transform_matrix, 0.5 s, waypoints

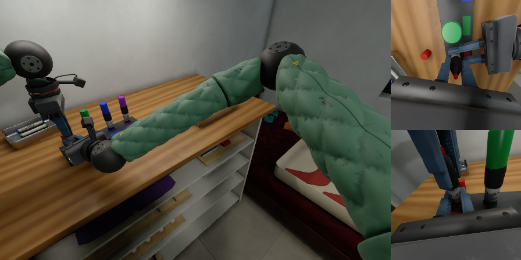R 607 399 57, 52 83 -17, 85 -53 0, 20. L 606 397 102, 0 0 -100, -88 -47 0, 24. Base. Camera 148 5 437, 80 -1 -59, -1 -100 0
right matrix: 0.093 0.846 0.524 0.607 0.147 -0.533 0.834 0.399 0.985 -0.001 -0.174 0.057; gripper: 0.020
left matrix: 0.468 -0.884 -0.002 0.606 -0.884 -0.468 -0.002 0.397 0.001 0.002 -1.000 0.102; gripper: 0.024
base: 0.000 0.000 0.000

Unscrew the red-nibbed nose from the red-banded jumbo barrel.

right matrix: 0.094 0.844 0.528 0.607 0.152 -0.536 0.830 0.399 0.984 0.002 -0.179 0.057; gripper: 0.001
left matrix: -0.238 -0.971 0.001 0.606 -0.971 0.238 -0.003 0.398 0.003 -0.002 -1.000 0.101; gripper: 0.034
base: 0.000 0.000 -0.001
